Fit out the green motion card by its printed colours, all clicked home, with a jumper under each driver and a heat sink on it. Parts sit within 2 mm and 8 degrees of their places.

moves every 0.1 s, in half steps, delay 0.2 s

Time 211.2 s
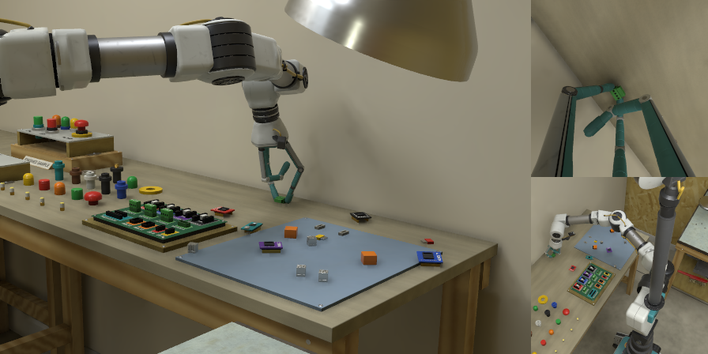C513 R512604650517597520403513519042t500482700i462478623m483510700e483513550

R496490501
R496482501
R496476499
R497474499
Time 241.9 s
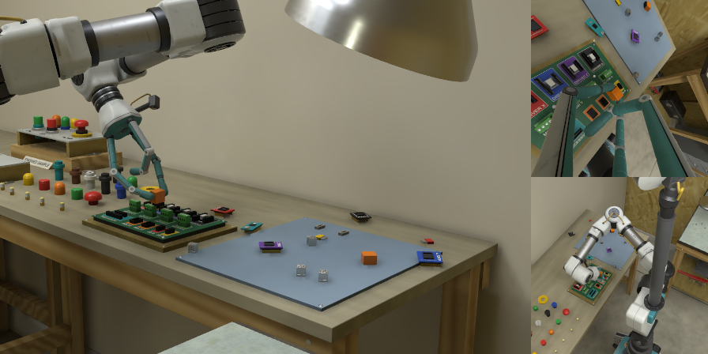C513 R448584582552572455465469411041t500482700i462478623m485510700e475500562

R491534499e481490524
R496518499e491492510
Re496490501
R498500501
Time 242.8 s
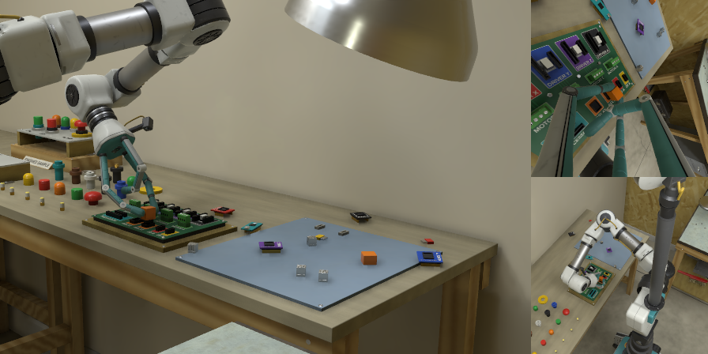C513 R446591582552570451467464413041t500482700i462478623m485510700e470497569

hold
hold
R499498498
hold
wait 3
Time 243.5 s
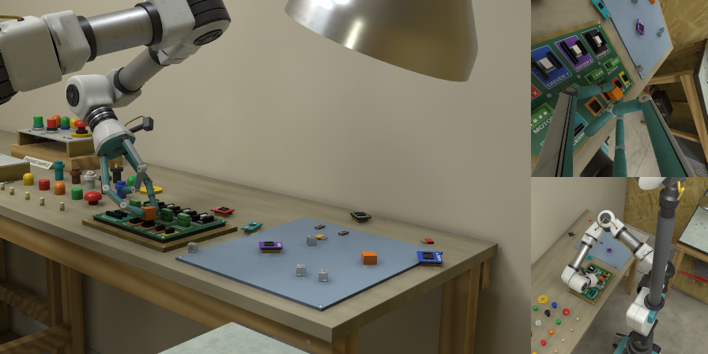C513 R447591581551570451467464413041t500482700i462478623m485510700e470497569

R496500499
Re493490505
R495504498e491482505
R497504499e489480506
R497506499
R499506498
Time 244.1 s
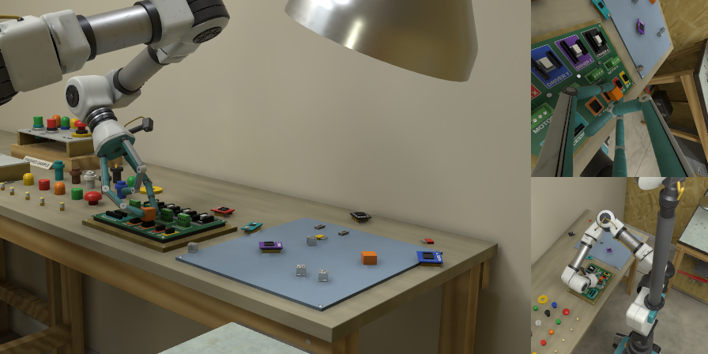C513 R446592581552570451467464413041t500482700i462478623m485510700e469495570

hold
Rt500499500m499497500
R497504499m498494499
Rt500498499m498492499
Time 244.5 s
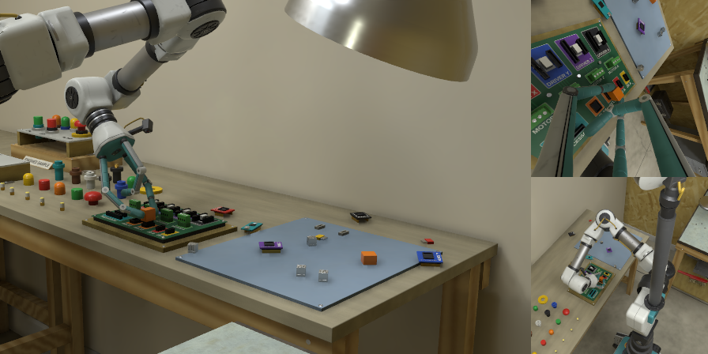C513 R446592581552570451466464413040t500483700i462478623m485512700e468495570

Rt500500499m499490499
Rt500503498m501491499
Rt500506499m504492499
hold
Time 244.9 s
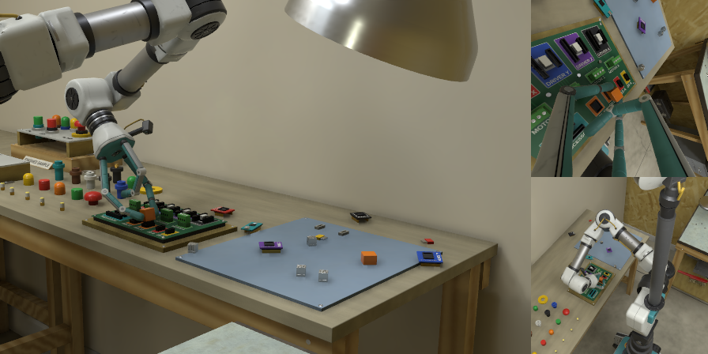C513 R446593581552570451467464413043t500480699i462478623m482508700e468495570

hold
Rt500503500m503501499
Rt500504500m506502498
Rt500506500m507502498
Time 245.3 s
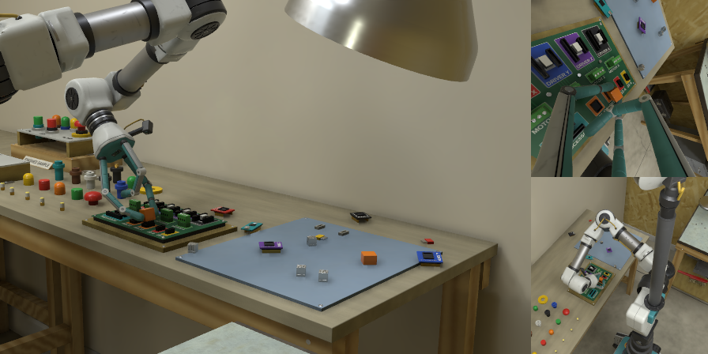C513 R446593581551570451467463413042t500481699i462478623m482508700e468495570

R497498499t500506499m507499498
R497494499t500506499m506495499
R497492499m504489499
R498490501
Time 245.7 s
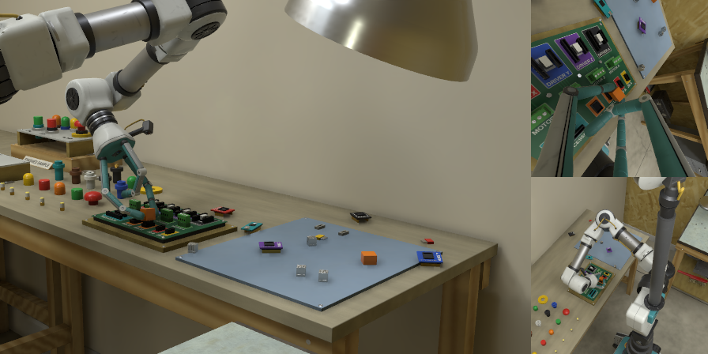C513 R447593581551570451467464413040t500484700i462478623m487514699e468495570

R496490499
hold
hold
hold
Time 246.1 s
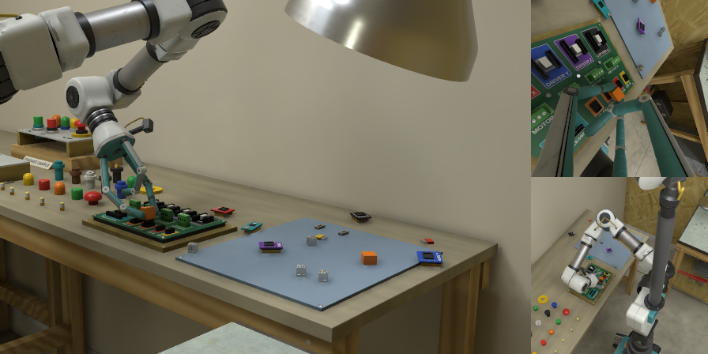C513 R446592581551570451467464413041t500483700i462478623m485511700e468494570

R498498501
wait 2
R498496501505500502500
R500496500511502507500
R500498500516504509500
R502502499517504511500
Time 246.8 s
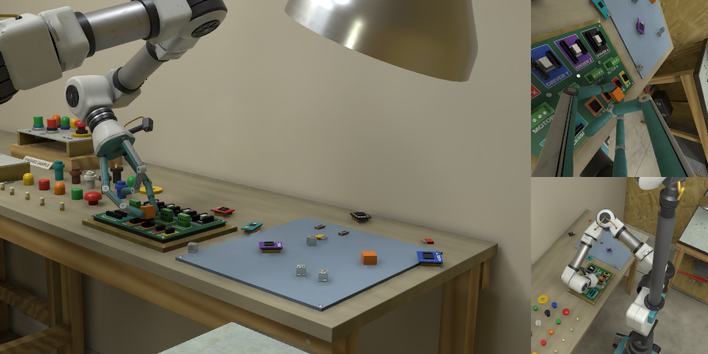C513 R446592582551571452467465413041t500483700i462478623m485511700e469493568

R501504502512502509500
R499504503
R496504501
R496504501
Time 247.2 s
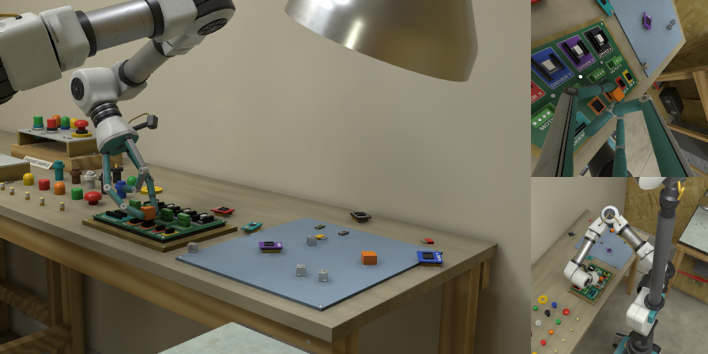C513 R447593582546578457467470410041t500483700i462478623m485511700e473493563

Rt500499499m500496499
Rt500499498m500494498
R497502499t500498498m499491497
Rm500490497
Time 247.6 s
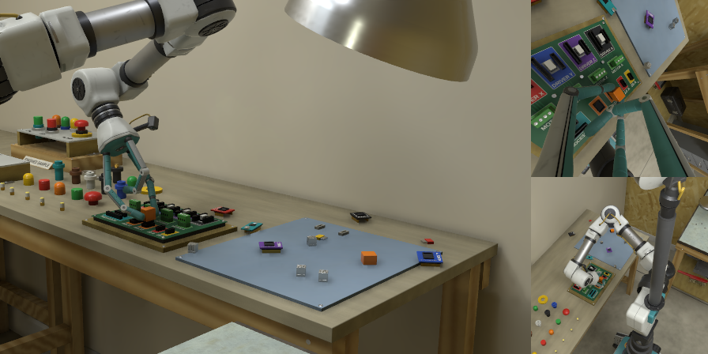C513 R447593582545578458467471410042t500482700i462478623m484512700e473493563

Rt500502499m500490498
Rt500505501m501490500
hold
hold
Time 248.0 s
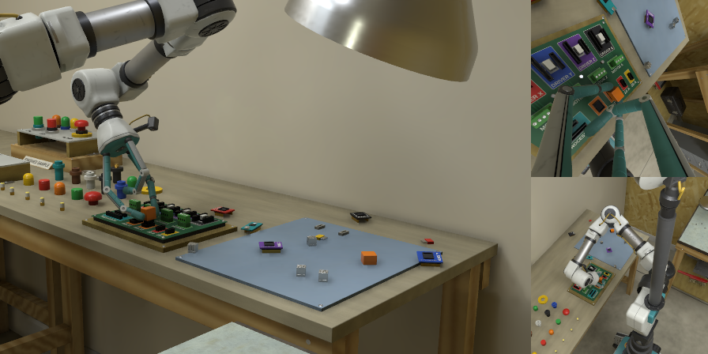C513 R447594582545578458467470410042t500480698i462478623m484508698e473493563

hold
Rt500504499m501500500
Rt500505498m502500499
Rt500494499m494504500
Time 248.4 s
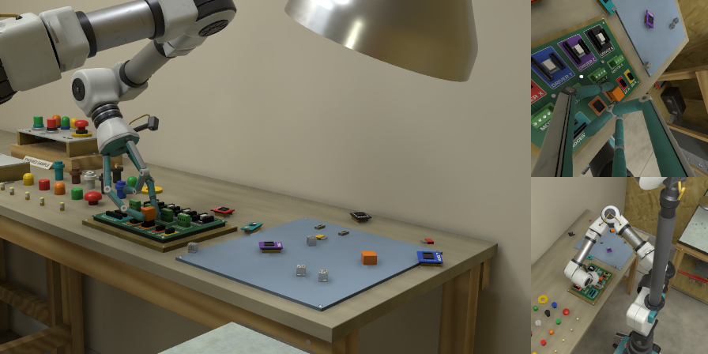C513 R447593582545578458467470410042t500481700i462478623m484509700e473493563

Rt500494499m493501499
Rt500492500m491499499
Rt500493501m496500500
Rt500496501m500501500
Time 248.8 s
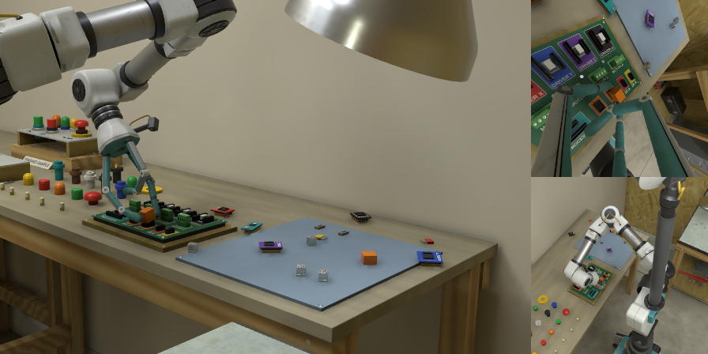C513 R447594582545578458467470410050t500475699i462478623m477512699e473494563

Rt500500501
Rt500502500
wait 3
R497488499503502503500t500501500
R496478495509506507500
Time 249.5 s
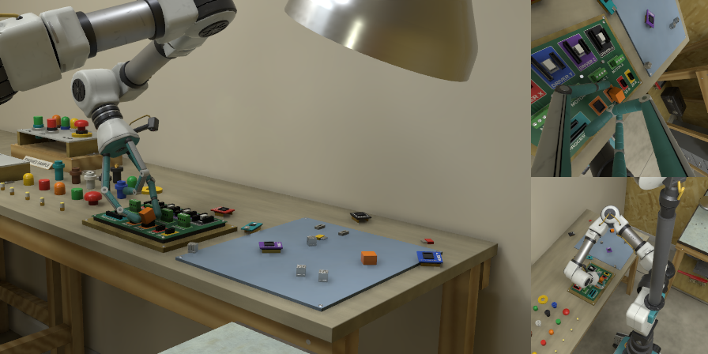C513 R447594582545578458467470410053t500473700i462478623m477513699e473494563

R495462487522514520500
R496456478533520533500
R496464472543528544500
R495480468548532551500
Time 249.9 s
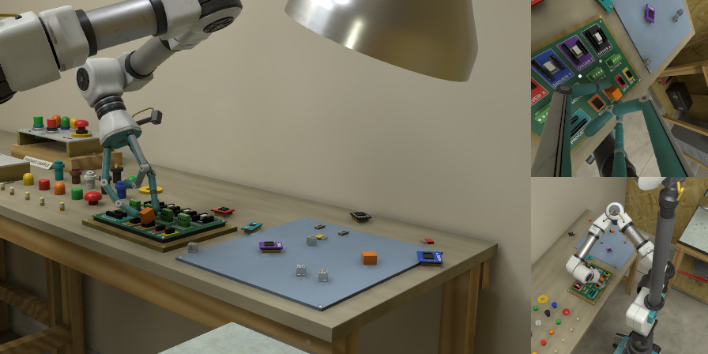C513 R445589581534587464464477410052t500474700i462478623m477513699e479491549

R494496472543530549500e543548298
R495502479533524539500
R493504487520516527500
R494502496512510515500
